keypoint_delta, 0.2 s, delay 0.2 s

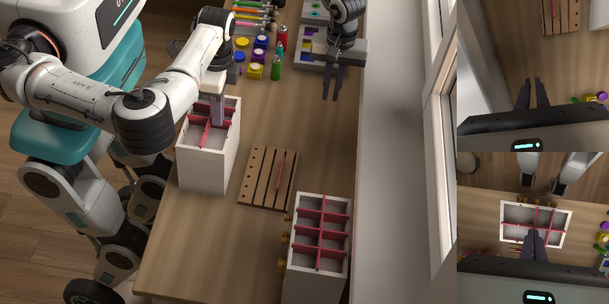R -21 917 878, 0 100 1, 21 -1 98, 3. L 257 984 1025, 0 100 0, -98 0 22, 13. Base. Camera 1090, 0 76 65, 100 0 0

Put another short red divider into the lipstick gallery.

R500500500498500490502500510 L500500500 B500500500
